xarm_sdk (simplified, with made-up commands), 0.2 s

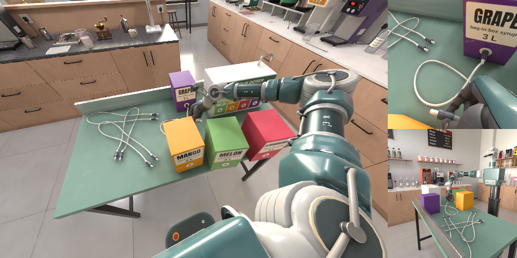R 530 -193 92, -34 57 -75, 90 -2 -43, 2, tips 15 35 124, 16 58 125, 7 45 63, -10 43 56, -22 42 51. Base. Camera 122 -37 611, 56 -24 -80, -40 -92 0
arm.set_servo_cartesian([529.9, -192.9, 92.2, -150.3, -30.8, 72.5])
arm.set_gripper_position(15)
arm.move_thumb(15.2, 34.7, 124.0)
arm.move_index(15.8, 57.9, 125.3)
arm.move_middle(6.8, 44.9, 62.6)
arm.move_ring(-10.1, 43.0, 55.7)
arm.move_little(-21.9, 41.5, 51.1)
base.move(0.0, 0.0, 0.0)

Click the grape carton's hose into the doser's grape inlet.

arm.set_servo_cartesian([529.9, -192.6, 92.3, -150.4, -30.7, 72.5])
arm.set_gripper_position(3)
arm.move_thumb(19.4, 63.6, 111.0)
arm.move_index(21.8, 29.0, 110.4)
arm.move_middle(6.7, 45.1, 63.1)
arm.move_ring(-10.4, 42.4, 55.8)
arm.move_little(-21.4, 41.5, 51.1)
base.move(-1.5, -7.9, -0.2)
